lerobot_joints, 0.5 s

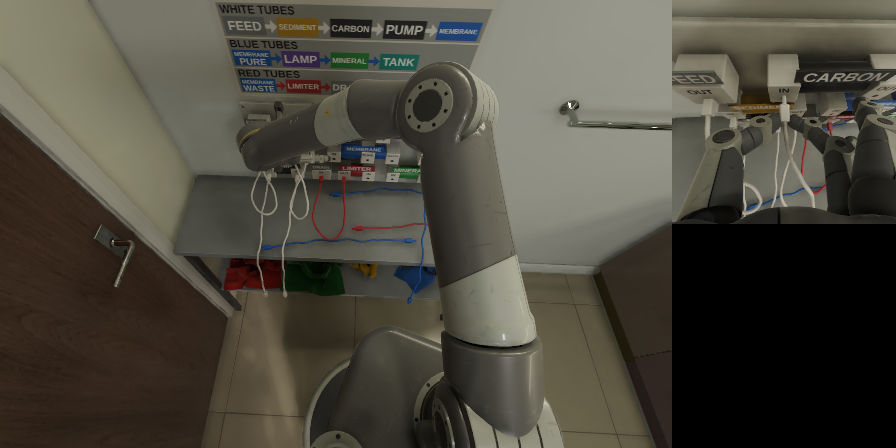R joints -26 58 46 91 92 -65 38, 577 551 1072, 69 17 -71, 25 -97 1, 7, tips 0 -15 175, 30 97 176, 0 15 177, -30 103 174. Torso joints 917. Base. Head 22 60. Camera 2 182 1769, 47 19 -86, 37 -93 0
{"j1.pos": -25.8, "j2.pos": 57.9, "j3.pos": 45.8, "j4.pos": 91.5, "j5.pos": 91.8, "j6.pos": -65.1, "j7.pos": 37.8, "grip.pos": 5, "thumb_x.pos": 0.0, "thumb_y.pos": -15.3, "thumb_z.pos": 174.7, "index_x.pos": 30.3, "index_y.pos": 97.0, "index_z.pos": 175.8, "middle_x.pos": 0.0, "middle_y.pos": 15.0, "middle_z.pos": 177.5, "ring_x.pos": -30.3, "ring_y.pos": 102.7, "ring_z.pos": 173.6, "t1.pos": 916.9, "forward.pos": 0.0, "left.pos": 0.0, "turn_left.pos": 0.0, "pan.pos": 21.9, "tilt.pos": 59.8}

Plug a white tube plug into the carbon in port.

{"j1.pos": -25.8, "j2.pos": 58.6, "j3.pos": 45.7, "j4.pos": 89.9, "j5.pos": 92.0, "j6.pos": -64.6, "j7.pos": 36.3, "grip.pos": 0, "thumb_x.pos": 0.0, "thumb_y.pos": 4.9, "thumb_z.pos": 165.5, "index_x.pos": 30.3, "index_y.pos": 96.7, "index_z.pos": 176.0, "middle_x.pos": 0.0, "middle_y.pos": -19.9, "middle_z.pos": 158.5, "ring_x.pos": -30.3, "ring_y.pos": 108.6, "ring_z.pos": 169.8, "t1.pos": 916.9, "forward.pos": -0.3, "left.pos": 0.0, "turn_left.pos": 0.1, "pan.pos": 21.9, "tilt.pos": 59.8}
